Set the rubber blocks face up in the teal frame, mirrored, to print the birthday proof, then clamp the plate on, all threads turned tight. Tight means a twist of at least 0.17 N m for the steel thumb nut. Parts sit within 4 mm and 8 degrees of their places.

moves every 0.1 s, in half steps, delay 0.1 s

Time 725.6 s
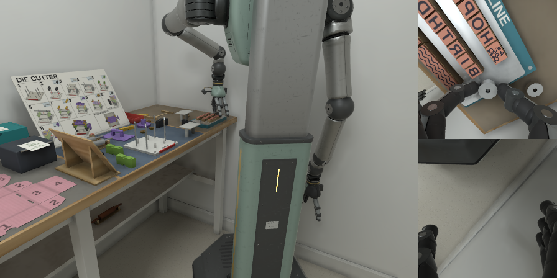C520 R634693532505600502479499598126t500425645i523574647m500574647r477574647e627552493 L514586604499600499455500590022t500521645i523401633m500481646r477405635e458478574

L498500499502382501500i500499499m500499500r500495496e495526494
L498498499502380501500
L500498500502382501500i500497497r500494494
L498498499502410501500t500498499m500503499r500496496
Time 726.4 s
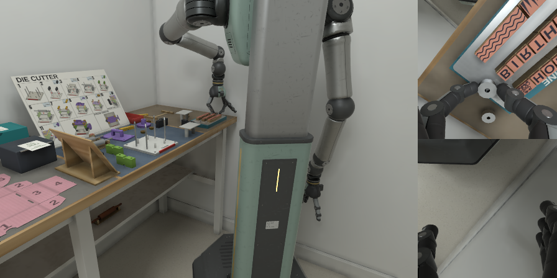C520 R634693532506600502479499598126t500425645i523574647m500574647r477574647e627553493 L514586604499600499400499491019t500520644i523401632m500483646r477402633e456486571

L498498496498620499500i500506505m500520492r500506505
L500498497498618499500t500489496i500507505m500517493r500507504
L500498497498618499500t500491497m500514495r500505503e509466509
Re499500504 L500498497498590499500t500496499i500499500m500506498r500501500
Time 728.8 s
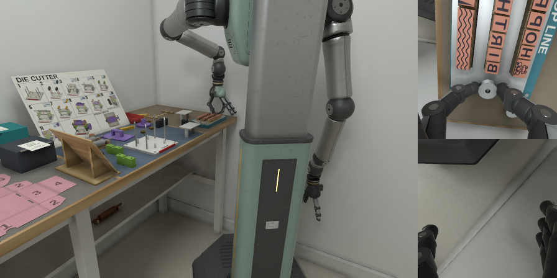C520 R634693532506600502479499598126t500425645i523574647m500574647r477574647e627553492 L514586604499600499415500553018t500520645i523402633m500484646r477401633e457482573

L502498497500590500500t500497499i500501500m500503499r500500499
L502498497500548500500t500500499i500497498m500499500r500496497
L502498497500482500500t500501500
L501498498500420500500m500499500r500496497
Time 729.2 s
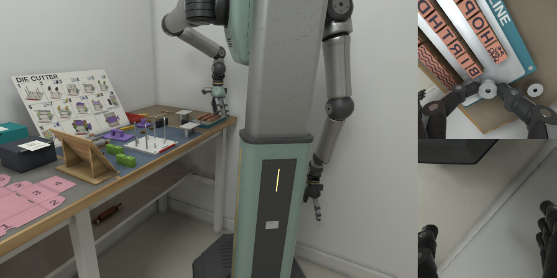C520 R634693532506600502479499598126t500425645i523574647m500574647r477574647e627552493 L514586604499600499463500593020t500521645i523405635m500483646r477405636e459477574

L500500497502388501500t500501500m500499500r500497497e489524492
L497500498502382501500t500501500i500499499m500498500
L500498497502380501500m500498500
L498498499502382501500t500499499m500501500
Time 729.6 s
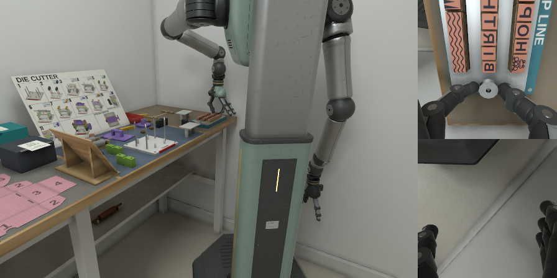C520 R634693532506600502479499598126t500425645i523574647m500574647r477574647e627553492 L514586604499600499411500546023t500523645i523402633m500481646r477403634e457482573

L498500499502410501500i500497497m500501500r500498498
L498498499500452500500t500498500i500495495m500500501r500492493e500496500
L500498500500518500500t500498500m500502500r500492493
L500498500500580500500t500492498i500497497m500512496r500494495
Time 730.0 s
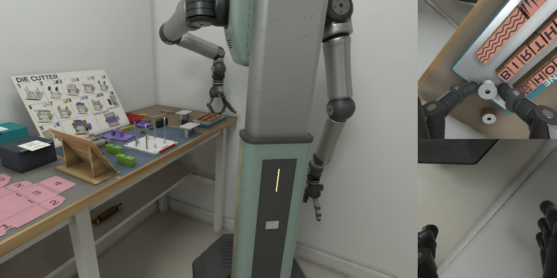C520 R634693532506600502479499598126t500425645i523574647m500574647r477574647e627553492 L514586604499600499401499483023t500522645i523403634m500481646r477406636e456486571

L500500497498612499500t500485495i500501500m500522491r500500499e510474510
L500498497498618499500i500504503r500504503
L500498497498618499500t500488496i500505503m500517494r500506504
L501498496500618497500t500491497i500502501m500512496r500502502e509468509
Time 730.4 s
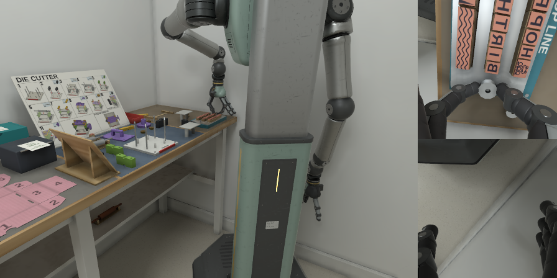C520 R634693532506600502479499598126t500425645i523574647m500574647r477574647e627553493 L514586604499600499414500552018t500519644i523406637m500484646r477405636e458481573

L501498496500590497500t500496499i500498499m500505499r500498499
L501498496500548500500t500499500i500494496m500500499r500494496
L502498497500482500500t500500499m500499500
L501498498502420501500t500500499
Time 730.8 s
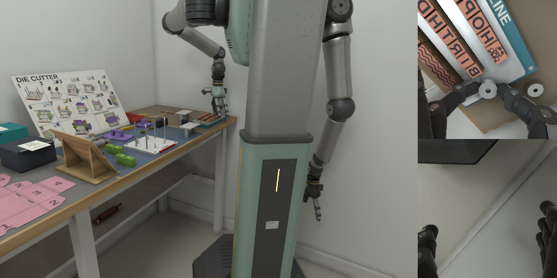C520 R634693532506600502479499598126t500425645i523574647m500574647r477574647e627553492 L514586604499600499463500593019t500521645i523410640m500483646r477408638e459475574

L500498497502388501500t500500499m500499500
L500500497502380501500t500501500m500498500e493528492
L498500499502380501500
L500498500502384501500i500494495r500493494
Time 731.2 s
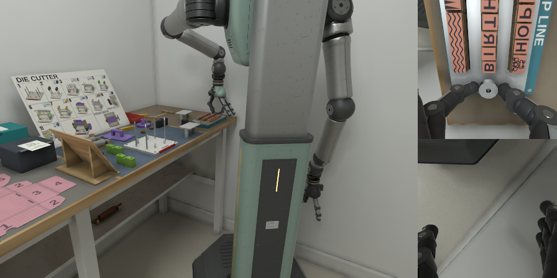C520 R634693532506600502479499598126t500425645i523574647m500574647r477574647e627553492 L514586604499600499411500545023t500522645i523406636m500481646r477406636e457481573

L498498499500412500500t500499500i500495496r500495496
L498498499500452500500t500501500i500492493r500492493
L498498499500516500500t500498500i500495495m500503500
L500500497500580500500t500492497i500498498m500512496r500498498e507478508
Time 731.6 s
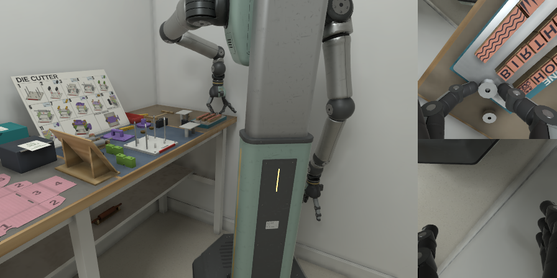C520 R634693532506600502479499598126t500425645i523574647m500574647r477574647e627553492 L514586604499600499401499483024t500522645i523401633m500480646r477402633e456486571

L500498497500612500500t500498500i500497497m500501500r500497497
L500498497498618499500t500497499i500497497m500505498
L500498497498620499500t500492497i500499499m500513495r500499499e510470510
L500498497498618499500t500489496i500501501m500517493r500501501
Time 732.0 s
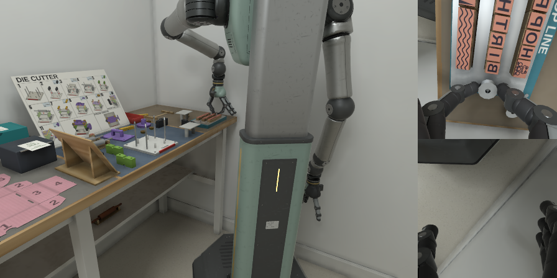C520 R634693532506600502479499598126t500425645i523574647m500574647r477574647e627553493 L514586604499600499415500552021t500521644i523401633m500482646r477402633e458481573

L500498497498590499500t500496499m500506498
L501498498498550499500t500501501i500498499m500498501r500499499
L501498498501482498500t500501500
L501498498503420500500t500502500m500498500e494516495
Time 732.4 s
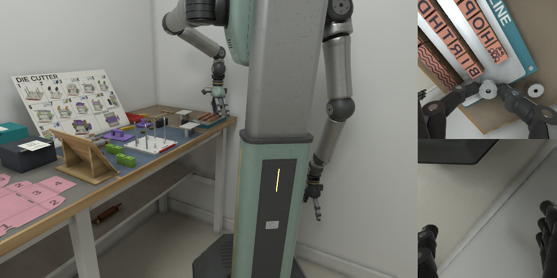C520 R634693532506600502479499598126t500425645i523574647m500574647r477574647e627553492 L514586604499600499464501593020t500521644i523403634m500483646r477403634e459476574

L500500497502388501500m500498500
L498498499502380501500
L498498499502380501500
L498498499502382501500i500495495r500493494
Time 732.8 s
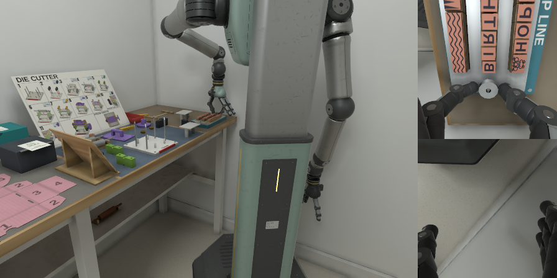C520 R634693532506600502479499598126t500425645i523574647m500574647r477574647e627553493 L514586604499600500411500546024t500523645i523403634m500481646r477405635e457481573

L498498499500412500500t500499500m500502500e500516497
L498498499500450500500t500495499i500497497m500508498r500495496
L500498500500476500500t500491497i500501500m500515495r500501500
Lt500490497i500504503m500516494r500506505
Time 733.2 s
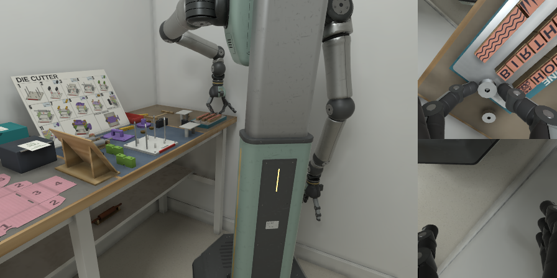C520 R634693532506600502479499598126t500425645i523574647m500574647r477574647e627553492 L514586604500600499402499482023t500522644i523402633m500481646r477400632e456485572

Lt500495498i500505504m500508497r500507505
Lt500496499i500504503m500507498r500506505
L500498497502504501500i500501500m500506498r500506504
L500498497500540500500t500491497i500499499m500513495r500505503
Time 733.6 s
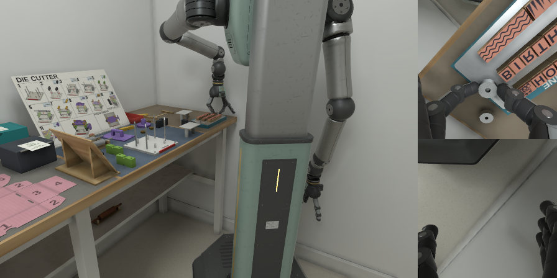C520 R634693532506600502479499598126t500425645i523574647m500574647r477574647e627553492 L514586604500600499402499479020t500521644i523409639m500482646r477406637e456485571

L500500497498588499500t500486495i500499499m500521491r500503502
L500500497498612499500i500504503r500505503
L500498497500618500500i500506504r500506503e510468510
L500498497500620500500i500505503m500520492r500505503
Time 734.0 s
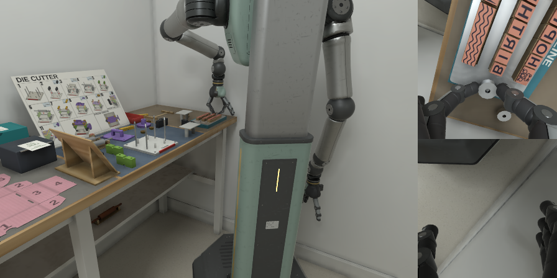C520 R634693532506600502479499598126t500425645i523574647m500574647r477574647e627553492 L514586604499600499405500532019t500520644i523409639m500483645r477411640e457483572

L501498498498618499500t500489497i500501500m500517494
L502498497498588499500t500496499i500497498m500507498r500499499
L501498496498548499500t500500499m500500499r500497498
L501500496500484500500t500500499i500498499m500499500e500500500
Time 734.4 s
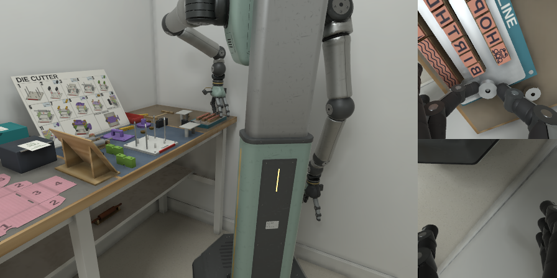C520 R634693532506600502479499598126t500425645i523574647m500574647r477574647e627553493 L513586604499600499452500588019t500520644i523414642m500483646r477416642e459477574

L501500498502420501500t500500499i500499500r500498499
L501498498502388501500m500499500
L498498499502380501500
L498500499502380501500e491526491
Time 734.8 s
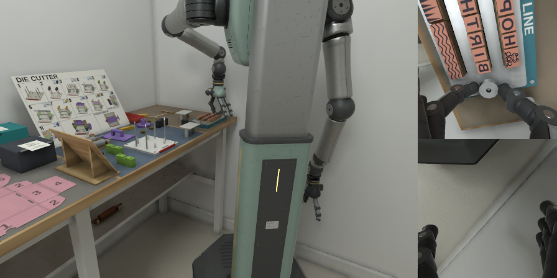C520 R634693532506600502479499598126t500425645i523574647m500574647r477574647e627553492 L514586604499600499424500565022t500522644i523411640m500482646r477413641e458480573

L498500499502384501500t500502501i500491493m500499501r500486490
L500498500502410501500t500497500i500488490m500506499
L500498497500452500500t500491498i500492494m500515495r500493495
L498498499501516498500t500484495i500502501m500524490r500503502
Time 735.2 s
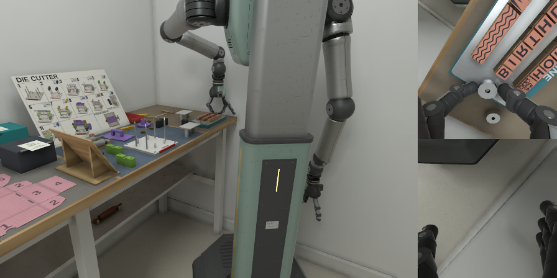C520 R634693532506600502479499598126t500425645i523574647m500574647r477574647e627553492 L514586604499600499401499489024t500523644i523405636m500481646r477404635e457485572

L498498496500580500500i500506505r500506505
L500498497500612500500m500521491r500507505e512472511
L500498497498620499500t500489496i500507505m500518493r500507504
L500498497498620499500t500490497i500505503m500516494r500506504
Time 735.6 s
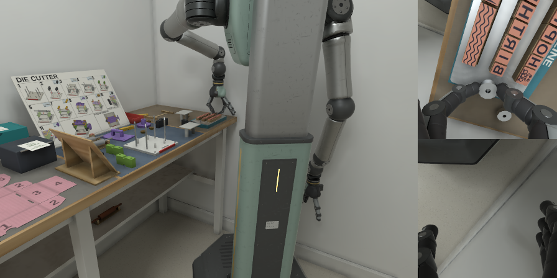C520 R634693532506600502479499598126t500425645i523574647m500574647r477574647e627553492 L514586604499600499405499532017t500520644i523406636m500484645r477407637e457482572

L500498497498618499500t500492498i500503502m500512496r500504503e515468511
Re500502500 L500498497498588499500t500497499i500498499m500505498r500499500
L500498497500550500500t500499500i500497498m500500499r500497498
L500498497500484500500t500500499i500497498m500500499r500497498
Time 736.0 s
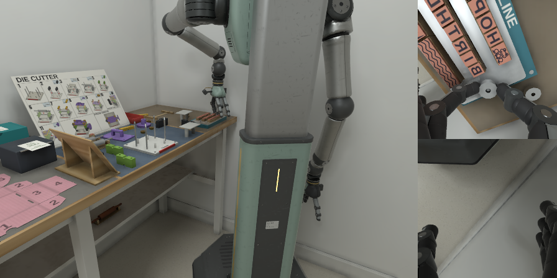C520 R634693532506600502479499598126t500425645i523574647m500574647r477574647e627552493 L514586604499600499457500590018t500520644i523410639m500484646r477412641e459476574

L501498498502420501500t500501500m500499500
L501500498502388501500
L498500499502380501500t500501500m500499500e493528492
L497498498502380501500
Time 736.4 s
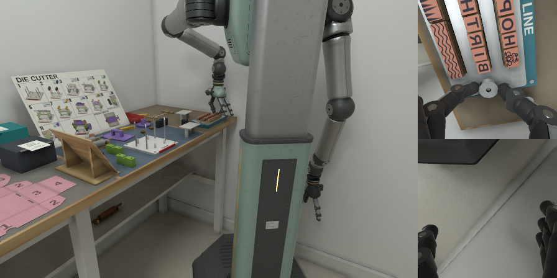C520 R634693532506600502479499598126t500425645i523574647m500574647r477574647e627553492 L514586604499600499423500564022t500522645i523407637m500482646r477409638e458480573

L498498499502384501500i500492493m500498501r500489491
L500498500502410501500t500498500i500491492m500502500
L498498499502452501500t500495499i500494495m500508498r500493494
L500500497500518500500t500490497i500504503m500516494r500502501e500490503
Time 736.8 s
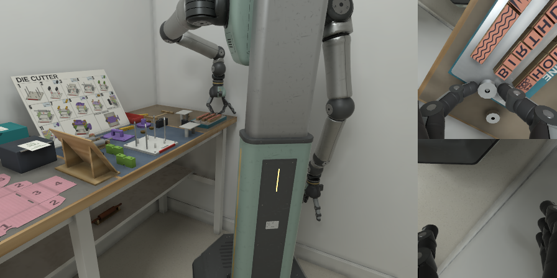C520 R634693532506600502479499598126t500425645i523574647m500574647r477574647e627553493 L514586604499600499400499495024t500522645i523404635m500481646r477405635e456485571

L500500497500580497500t500485494m500524489r500506505
L500498497498612499500m500522491r500506505
L500498497498620499500t500486495i500507505m500520492r500506505e509470509
L500498497498620499500i500507504m500519493r500507505
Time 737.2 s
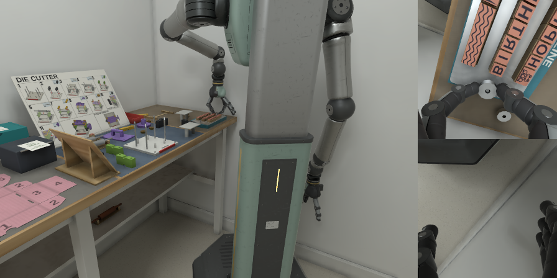C520 R634693532506600502479499598126t500425645i523574647m500574647r477574647e627553492 L514586604499600499405500532018t500520644i523405636m500484645r477404635e457482572

L500498497498618499500t500489496i500505503m500516494
L500498497500590500500t500495499i500499500m500507498r500501500
L501498496501548498500t500499500i500495497m500501500r500496497
L502498497501482498500t500501500m500500499e500500500
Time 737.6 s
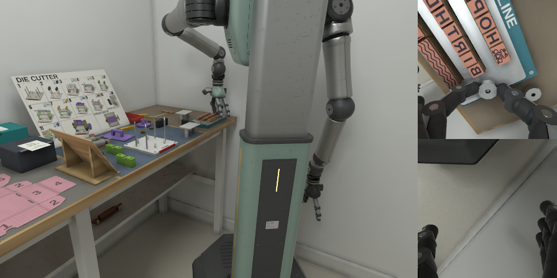C520 R634693532506600502479499598126t500425645i523574647m500574647r477574647e627553492 L513586604499600499458500591019t500520644i523410639m500484646r477411639e459477574

L501498498500420500500i500498498m500499499
L500498500502388501500t500500499
L498498499502380501500i500495496
L498500499502380501500m500499500e493526492
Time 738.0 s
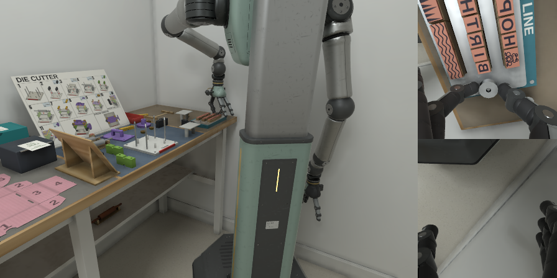C520 R634693532506600502479499598126t500425645i523574647m500574647r477574647e627553493 L514586604499600499423500564022t500522644i523410639m500482645r477406636e458480573

L498500499502382501500t500501501i500487490m500498502r500491493
L498498499502410501500t500498500i500488490m500503500r500492494
L498498499500448500500t500492498i500492494m500513496r500498498
L500498500500478500500t500485495i500501500m500522491r500504503
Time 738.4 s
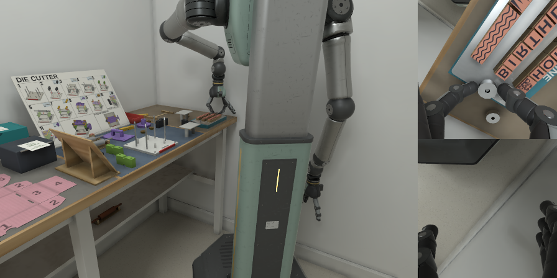C520 R634693532506600502479499598126t500425645i523574647m500574647r477574647e627553492 L514586604499600500401499489024t500522644i523404635m500480646r477400632e456485571

Lt500501501i500496496m500498501r500498498
Li500495495m500496501
L498498499500500500500i500494495
L500500497500502500500m500499500
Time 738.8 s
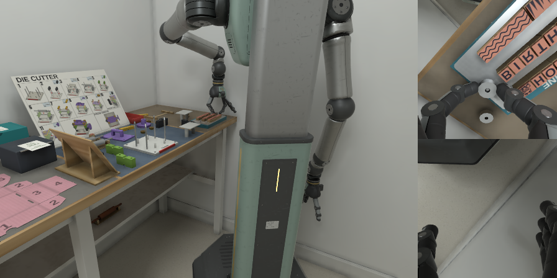C520 R634693532506600502479499598126t500425645i523574647m500574647r477574647e627553492 L514586604499600499402499479021t500521645i523401632m500481646r477400631e456486571

L501500496500540500500t500495499i500501501m500508498r500501501
L501498496498588499500t500490497i500506505m500516495r500506505
L500498497498614499500t500486495m500521492e506468509
L500498497498620499500t500490496i500506505m500517494r500506505
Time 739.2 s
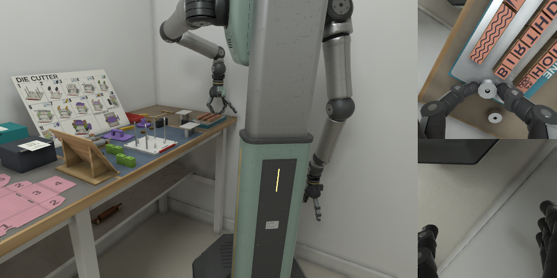C520 R634693532506600502479499598126t500425645i523574647m500574647r477574647e627553492 L514586604499600499401499510020t500520645i523399631m500482646r477399631e457484572

L500498497498620499500t500492497i500506505m500513496r500506505
L500498497500616497500t500494498m500510497r500505504
L500498497501590498500t500497499i500501500m500504499r500501500e510476507
L500498497500548500500t500499500i500497497m500500499r500497497
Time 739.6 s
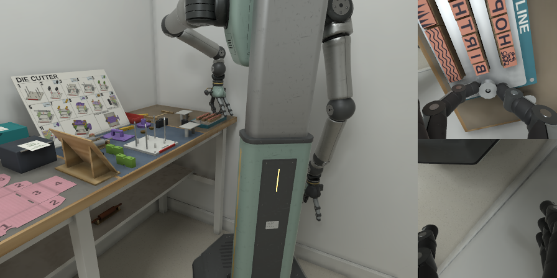C520 R634693532506600502479499598126t500425645i523574647m500574647r477574647e627553492 L514586604499600499445500584019t500520645i523406636m500483646r477406637e458478574

L501498498500484500500t500499500m500499500
L501498498500420500500t500500499
L500500497502388501500m500499500
L500500497502380501500t500502500m500498500
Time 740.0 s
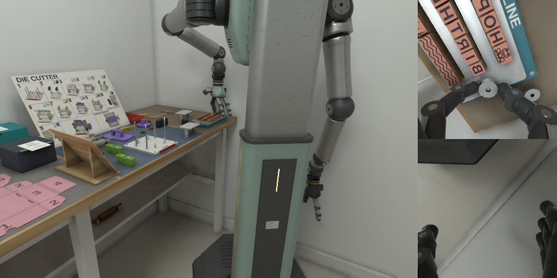C520 R634693532506600502479499598126t500425645i523574647m500574647r477574647e627553493 L514586604500600499440500580021t500521645i523403634m500482646r477404634e458478574

L500498497502380501500m500498500e495524494
L498498499502384501500i500494496m500499500r500494495
L500498500502412501500t500499500i500495496
L498498499500452500500i500495496
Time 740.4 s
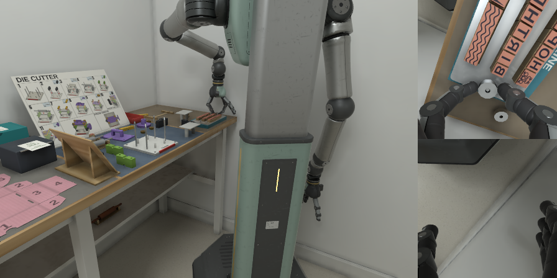C520 R634693532506600502479499598126t500425645i523574647m500574647r477574647e627553492 L514586604499600499400499503025t500523645i523402633m500480646r477403633e456484572

L498498499500516500500m500502500
L500500497500580500500t500494498i500502502m500509497r500502502
L500498497498614499500t500488496i500506505m500519493r500504504e509468511
L500498497498620499500t500484494m500524490r500506505
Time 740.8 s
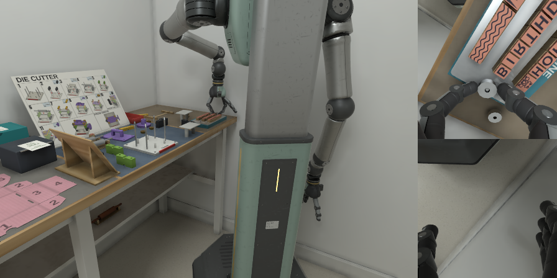C520 R634693532506600502479499598126t500425645i523574647m500574647r477574647e627553492 L514586604499600499400499500024t500522645i523397629m500480646r477398629e456484572

L500498497498620499500t500486495i500506505m500520492r500506505
L500498497498618499500t500489496i500505504m500516493
L500498497498588499500t500495499i500501500m500506498r500499500
L501498498500550500500t500499500i500497498m500499500r500496497
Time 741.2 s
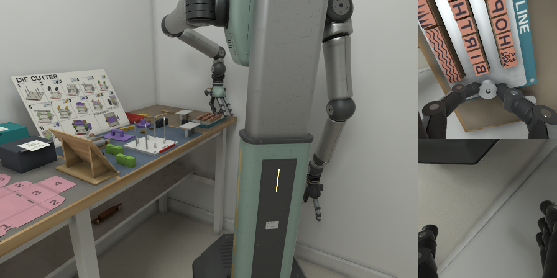C520 R634693532506600502479499598126t500425645i523574647m500574647r477574647e627553492 L514586604499600499445500584017t500519644i523404635m500484645r477404635e458478574

L501498498501482498500t500500499e500500500
L501498498503420500500t500501500m500499500
L500498497502388501500
L500498497502380501500t500501500m500499500
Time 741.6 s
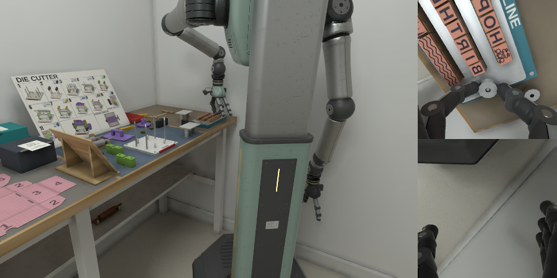C520 R634693532506600502479499598126t500425645i523574647m500574647r477574647e627553492 L514586604499600500440500580021t500521644i523401633m500482646r477401632e458478574

L498498499502380501500i500499499e493524492
L498498499502382501500t500499500i500496496m500499500r500497497
L500498500500412500500
L498500499500450500500
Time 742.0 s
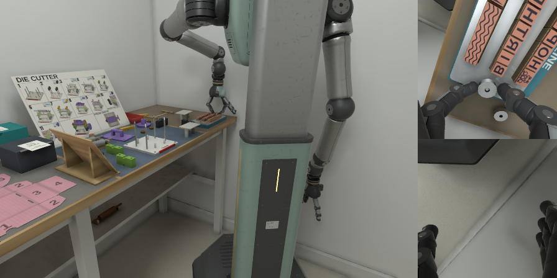C520 R634693532506600502479499598126t500425645i523574647m500574647r477574647e627553492 L514586604499600500400499504023t500522645i523401633m500481646r477400632e456484572

L498500499500518500500m500501500
L500500497500580500500t500493498i500498498m500511497r500499499
L500498497498612499500t500487495i500501501m500521492r500502502e510474510
L500498497498618499500t500484494i500504504m500524490r500505504
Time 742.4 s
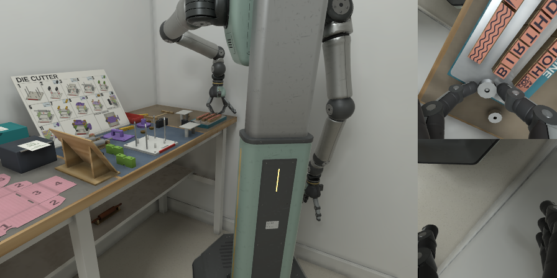C520 R634693532506600502479499598126t500425645i523574647m500574647r477574647e627553492 L514586604499600499401499511022t500521645i523401633m500481646r477401632e457484572

L500498497498618499500t500487495i500506504m500519492r500506505e510468510
L500496497500618497500t500489496i500505504m500516494
L500496497501590498500t500495499i500499500m500507498r500499500
L500498497500550500500t500501500i500496497m500499500r500496497
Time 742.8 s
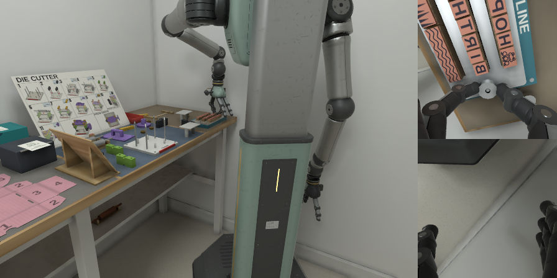C520 R634693532505600502479499598126t500425645i523574647m500574647r477574647e627553492 L514586604499600499445500583017t500519644i523407637m500484645r477406637e458478574

L500498497500484500500
L501498498500420500500m500499500
L501498498502388501500t500500499m500499500e496526495
L500498497502380501500t500500499
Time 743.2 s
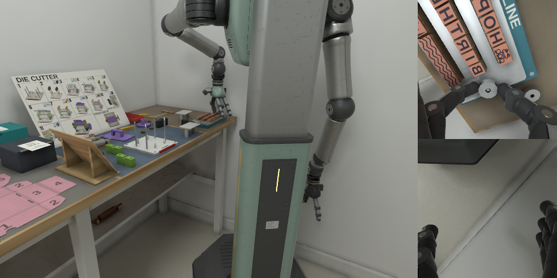C520 R634693532506600502479499598126t500425645i523574647m500574647r477574647e627553492 L514586604500600499440500580022t500522645i523406636m500482646r477403634e458479573

L498498499502380501500
L498500499502382501500t500502500i500491493m500499500r500495495e493524492
L498500499502412501500t500498500i500492493m500505499r500496496
L498498499500448500500t500494499i500495496m500511497r500499499
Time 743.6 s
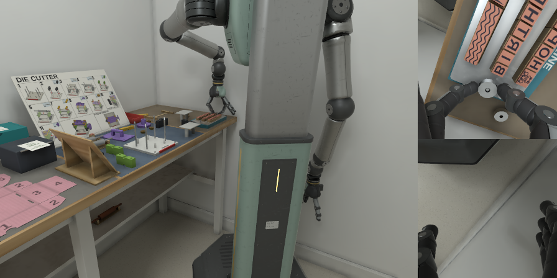C520 R634693532506600502479499598126t500425645i523574647m500574647r477574647e627553492 L514586604499600500400499503023t500522644i523405636m500481646r477402633e456484572

L500498500500476500500t500489497i500501501m500518493r500502502
Lt500489497i500505504m500518493r500504503
Lt500492498i500507505m500514495r500505504
Lt500495499i500507505m500510497r500505504
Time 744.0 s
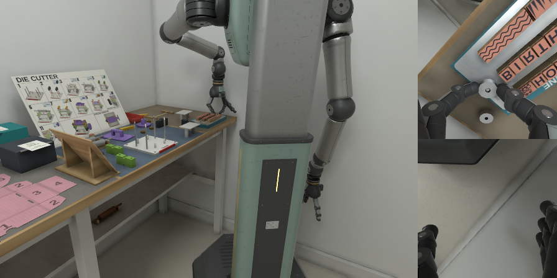C520 R634693532506600502479499598126t500425645i523574647m500574647r477574647e627553492 L514586604499600499402499478019t500520644i523403634m500483646r477404635e456486571

L498498499500504500500t500496499m500508498r500505504
L500498497500542500500t500492497i500504503m500514495r500503502
L500498497500588500500t500491497i500505503m500516494
L500498497498612499500i500504502e509474509
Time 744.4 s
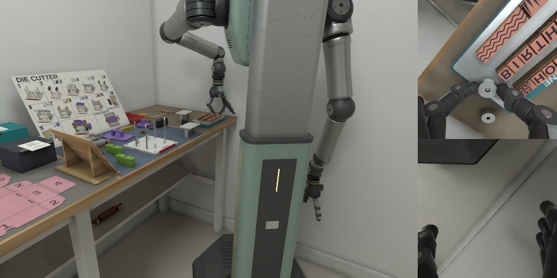C520 R634693532506600502479499598126t500425645i523574647m500574647r477574647e627553492 L514586604499600499400499491020t500520644i523410639m500482646r477410640e456485572

L500498497498618499500i500501501r500499499
L500498497498620499500i500502501m500514495
L500498497498618499500t500493498i500503502m500512496r500498499e509466509
Re500500500 L500498497498590499500t500497499i500502501m500505498r500498499
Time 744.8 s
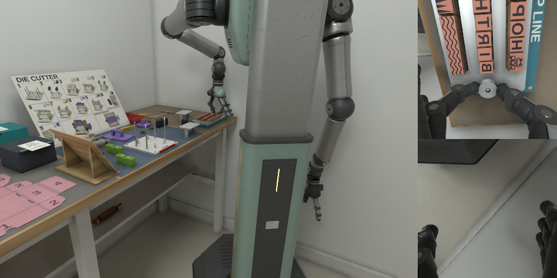C520 R634693532506600502479499598126t500425645i523574647m500574647r477574647e627553493 L514586604499600499428500570019t500520644i523413641m500483646r477414642e458480573

L501498496500550500500t500501500i500499499m500499500r500498499
L500498497500482500500
L500498497500420500500m500499500
L500498497502388501500t500501500m500499500
